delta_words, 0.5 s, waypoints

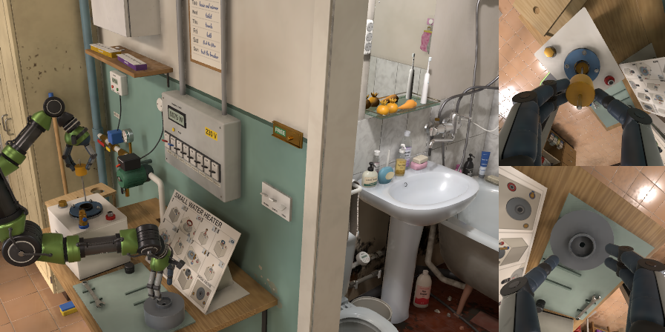R -271 1084 1486, 0 100 0, -35 0 -94, 68, tips 0 -43 146, 12 42 147, -12 42 147. L -612 817 1861, 0 100 1, 100 0 -6, 33, tips 0 25 144, 12 -26 147, -12 -25 146. Base. Camera 1207, 0 40 92, 100 -1 0

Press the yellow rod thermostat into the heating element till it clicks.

R right 0 open 1t500500500i500500500m500500500 L right 1 down 20 near 3 cw 1 close 15t500480493i500519494m500517495 B500499500
